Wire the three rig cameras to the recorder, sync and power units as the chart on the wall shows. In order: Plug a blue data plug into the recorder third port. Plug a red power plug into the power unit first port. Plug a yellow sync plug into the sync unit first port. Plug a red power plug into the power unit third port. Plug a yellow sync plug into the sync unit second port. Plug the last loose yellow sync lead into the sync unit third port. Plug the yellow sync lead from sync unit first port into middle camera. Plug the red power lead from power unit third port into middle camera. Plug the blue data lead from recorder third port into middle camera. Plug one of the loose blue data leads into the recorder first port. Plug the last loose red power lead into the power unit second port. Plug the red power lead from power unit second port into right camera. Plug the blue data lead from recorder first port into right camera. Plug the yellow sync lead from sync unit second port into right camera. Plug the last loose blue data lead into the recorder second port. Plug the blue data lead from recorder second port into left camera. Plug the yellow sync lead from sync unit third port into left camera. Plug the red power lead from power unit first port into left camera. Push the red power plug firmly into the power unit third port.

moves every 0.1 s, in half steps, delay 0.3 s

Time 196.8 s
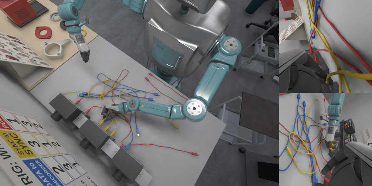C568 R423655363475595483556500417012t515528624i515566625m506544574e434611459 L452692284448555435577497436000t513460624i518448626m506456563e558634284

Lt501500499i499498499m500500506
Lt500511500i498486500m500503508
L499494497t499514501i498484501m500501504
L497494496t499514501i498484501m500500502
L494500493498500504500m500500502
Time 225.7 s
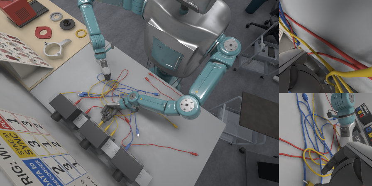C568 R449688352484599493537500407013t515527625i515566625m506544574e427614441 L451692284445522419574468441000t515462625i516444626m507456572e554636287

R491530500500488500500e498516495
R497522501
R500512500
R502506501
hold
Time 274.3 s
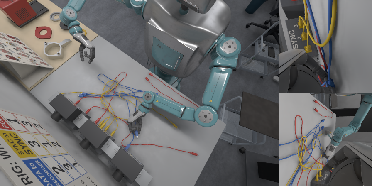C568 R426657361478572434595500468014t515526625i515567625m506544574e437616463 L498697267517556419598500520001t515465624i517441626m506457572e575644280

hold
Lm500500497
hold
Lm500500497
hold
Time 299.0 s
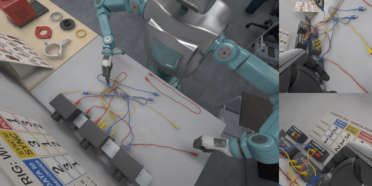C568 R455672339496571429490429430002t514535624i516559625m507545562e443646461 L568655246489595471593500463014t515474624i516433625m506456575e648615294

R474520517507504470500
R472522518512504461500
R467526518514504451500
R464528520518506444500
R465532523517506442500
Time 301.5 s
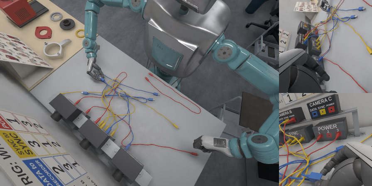C568 R439693352565555447437500422005t516533625i516561625m507545562e435631457 L568655246489595471593500463014t515474624i516433625m506456575e648615294

Ri500501500m500498507
Ri499499500m499500506
Rm499500504
Rm500500502
Rm500500502
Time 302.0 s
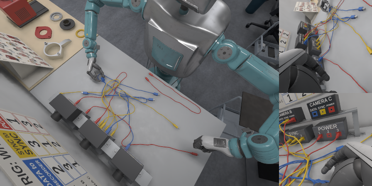C568 R439693352565555447437500422013t516527625i516567625m507543568e435631457 L568655246489595471593500463014t515474624i516433625m506456575e648615294

hold
R494496504
R489490508
R485480513
R482474514
R485468513
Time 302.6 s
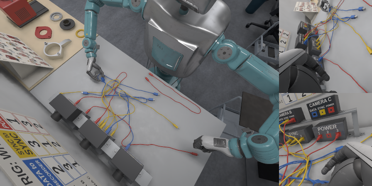C568 R438692353565555447437500422013t516527624i515566625m506543574e435631457 L568655246489595471593500463014t515474624i516433625m506456575e648615294

R490466506
R496478503
R499492502
hold
hold
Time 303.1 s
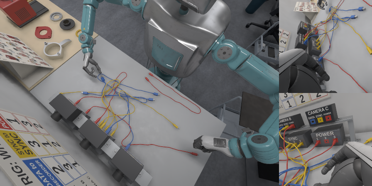C568 R434685355565555447437499422013t516527624i515566625m506543574e436626460 L568655246489595471593500463014t515474624i516433625m506456575e648615294

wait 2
Re496494494
hold
Re494490493
hold
R498498499
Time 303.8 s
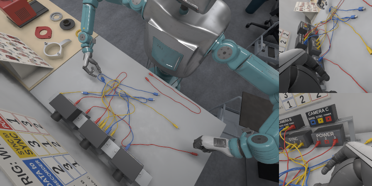C568 R434684356565555447437500422013t516527624i515566625m506543574e435625460 L568655246489595471593500463014t515474624i516433625m506456575e648615294

R500500500501498498500e494490493
R500500500e494488490
Re494488493
hold
Re495488496
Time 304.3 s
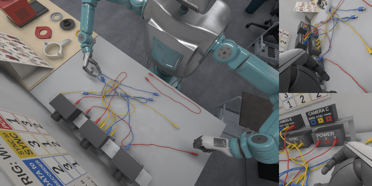C568 R434684355566554448438500422013t516527624i515566625m506543574e434623458 L568655246489595471593500463014t515474624i516433625m506456575e648615294

hold
R496496498499502502500t499501500e497490496 L500498500t500499500i500501500
R470482497501512516500 L490486506503498499500t500494499i500505499m500500499
R436460494504522533500t500501500 L477472516508494497500t500499500i499500500m500501500
R419458497505526540500 L461468526519486498500t501493499i501506499m500500499
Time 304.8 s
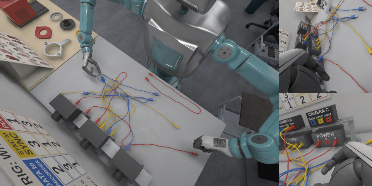C568 R434684355566554448438500422013t516527624i515566625m506543574e433620457 L568655246489595471593500463014t515474624i516433625m506456575e648615294

R414468499505528540500 L449474533528478498500t500502501i500499501m500500501e464536468
R428480501502522532500 L452484531528480498500
R451484501502516523500 L465490523519486498500
R469494505504510515500 L474496517513488500500
R478492505504508511500e502502505 L477496516513490500500
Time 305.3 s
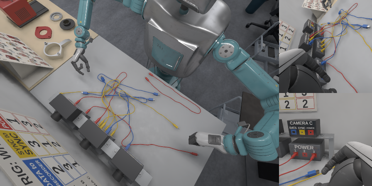C568 R418678355539570440427485434012t515528624i515566625m506543574e435616461 L561649252493598483596503473007t516469624i516437625m506456574e643622289

R478494505504508511500 L479496517513490500500m500500499
R476496504504508511500 L477498516512490499500
R476492504502508510500 L478496514512490499500
R476492504502508510500 L477498516513492500500
R456490513507514519500 L461498526522484500500
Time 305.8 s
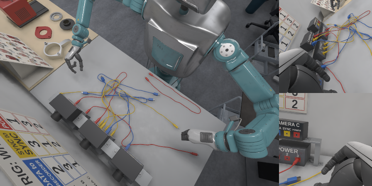C568 R407675356521577439423474442012t515528624i515566625m506543574e436616462 L553648258495600498599504486012t515472625i516434626m506456574e637626285

R425486527514526531500 L432498545537472497500
R426486534520524532500 L414500559548462496500
R452494531527508522500 L411502562551460495500
R479502525532496513500 L411506562551460495500
R494506522531488508500 L410510564550460497500
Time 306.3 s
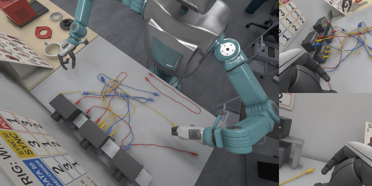C568 R393673360497583444421464451012t515528624i515566625m506543574e436616463 L541647267496598520600504504012t515473625i516435626m506456574e629630281

R502506519530482507500 L412512564550460497500
R508506517529478505500 L415514564550460497500
R514504513525472503500 L422516558547464498500e460526501
R520500509521468503500 L430516553543468498500
R524494505514464502500 L432516554532474498500
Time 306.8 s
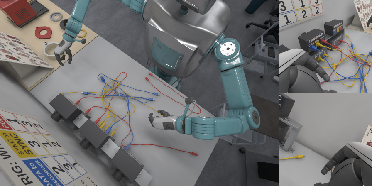C568 R389674366491593465427470438012t515528624i515566625m506543574e437616463 L519648284487582555593491535012t515473625i516434626m506456574e613637277

R529492500512460503500 L426518558521482499500
R530486492505458504500 L419520563511492501500
R532480489499456506500 L415522566
R536474489497452507500 L413524567
R542474491495450506500 L413526567
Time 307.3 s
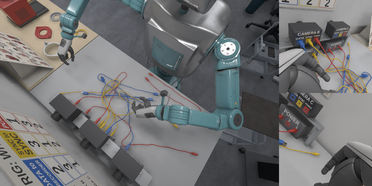C568 R395673369496598480454480414012t515528624i515566625m506543574e437616464 L496652301471560575581474553012t515473625i516434626m506456574e600644278

R550470493489446504500 L415530568
R559464493485440504500 L416532569
R558460494480438510500 L417538567e419514535
R548462496477440520500 L418542565e424512539
R530472503479444530500 L422550562
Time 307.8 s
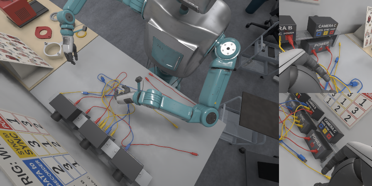C568 R407666366501596474497474404012t515528624i515566625m506543574e438616464 L473659320471559575581473552012t515473625i516434626m506456574e577651283

R513488510485448541500 L424556562
R502498514488452548500 L433566557
R499498515488452549500 L443574550
R500496513486452549500 L459574536
R500496513487452547500 L476566522
